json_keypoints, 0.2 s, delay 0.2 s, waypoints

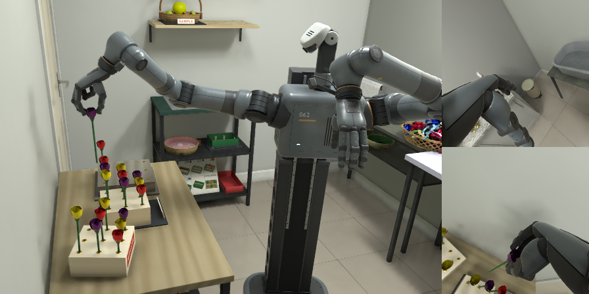R 255 -764 430, 0 0 -100, 20 -98 0, 28, tips 17 23 124, 25 67 125, 6 69 124, -13 42 56. L 526 -53 430, 0 0 -100, -100 0 0, 96, tips 17 13 122, 29 -106 123, 6 -107 125, -18 -107 121. Base. Camera 1461 -362 828, -92 1 -39, -1 100 4
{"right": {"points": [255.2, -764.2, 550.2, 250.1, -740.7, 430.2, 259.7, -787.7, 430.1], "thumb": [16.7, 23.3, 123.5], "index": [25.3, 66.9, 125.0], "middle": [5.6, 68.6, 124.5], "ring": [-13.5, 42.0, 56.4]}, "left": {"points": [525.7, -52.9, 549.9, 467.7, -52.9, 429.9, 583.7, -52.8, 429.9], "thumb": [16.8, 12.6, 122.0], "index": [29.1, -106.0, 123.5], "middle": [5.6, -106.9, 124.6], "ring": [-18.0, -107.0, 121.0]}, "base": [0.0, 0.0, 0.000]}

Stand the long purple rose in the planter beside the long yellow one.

{"right": {"points": [355.2, -762.6, 547.3, 352.7, -746.2, 427.3, 358.8, -778.9, 427.3], "thumb": [17.8, 33.1, 121.4], "index": [25.3, 61.1, 123.8], "middle": [5.6, 63.9, 123.1], "ring": [-13.4, 42.1, 56.3]}, "left": {"points": [526.0, -53.0, 550.4, 468.0, -53.0, 430.4, 584.0, -53.0, 430.4]}, "base": [-0.1, 0.0, 0.000]}
